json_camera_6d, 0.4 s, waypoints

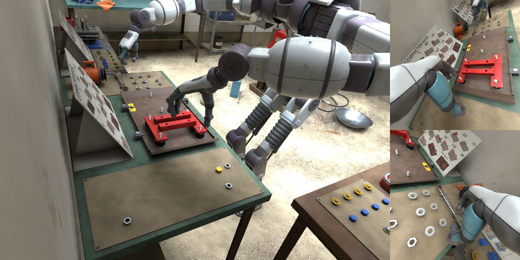R -366 -369 1376, -12 81 57, -51 44 -73, 26, tips 24 25 134, 25 89 135, 8 54 93. L -14 -45 826, -13 82 56, 90 33 -28, 97, tips 22 0 153, 33 -117 155, 9 -116 155. Base. Camera 608, 12 -81 -57
{"right": {"position": [-0.366, -0.369, 1.376], "rotation": [0.850, 0.383, -0.362, -0.513, 0.444, -0.734], "gripper": 0.026, "thumb": [0.024, 0.025, 0.134], "index": [0.025, 0.089, 0.135], "middle": [0.008, 0.054, 0.093]}, "left": {"position": [-0.014, -0.045, 0.826], "rotation": [0.418, -0.467, 0.779, 0.900, 0.332, -0.284], "gripper": 0.097, "thumb": [0.022, 0.000, 0.153], "index": [0.033, -0.117, 0.155], "middle": [0.009, -0.116, 0.155]}, "base": [0.000, 0.000, 0.000]}

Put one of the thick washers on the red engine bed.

{"right": {"position": [-0.373, -0.344, 1.394], "rotation": [0.897, 0.337, -0.288, -0.426, 0.479, -0.767], "gripper": 0.024, "thumb": [0.024, 0.027, 0.133], "index": [0.024, 0.088, 0.135], "middle": [0.008, 0.054, 0.093]}, "left": {"position": [0.010, -0.008, 0.777], "rotation": [0.130, -0.548, 0.827, 0.984, 0.174, -0.039], "gripper": 0.097, "thumb": [0.022, 0.001, 0.153], "index": [0.033, -0.116, 0.155], "middle": [0.009, -0.116, 0.155]}, "base": [0.000, 0.000, 0.000]}
